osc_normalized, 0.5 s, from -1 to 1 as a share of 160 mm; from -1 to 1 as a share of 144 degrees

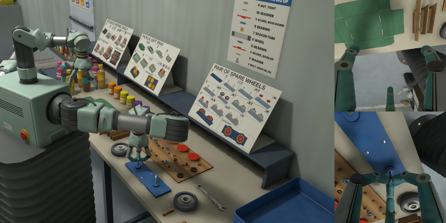R 317 -296 44, 0 1 -100, -14 99 1, 10, tips 0 -12 133, 12 7 133, -11 7 133. L 479 192 250, 0 0 -100, 0 -100 0, 142, tips 0 82 147, 71 -41 147, -71 -41 147. Base. Camera -640 -1026 923, 76 46 -46, 54 -84 4

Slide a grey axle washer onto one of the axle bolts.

[-0.001, 0.001, -0.079, 0.000, 0.000, 0.000, 1.00, 0.000, 0.000, 0.000, 0.000, 0.000, 0.000, 0.000, 0.000, 0.000, 0.000, 0.000, 0.000, 0.000, 0.000, 0.000, -1.00, 0.000, 0.000, 0.000, 0.000, 0.000, 0.000, 0.000, 0.000, 0.000, 0.000, 0.000, 0.000]
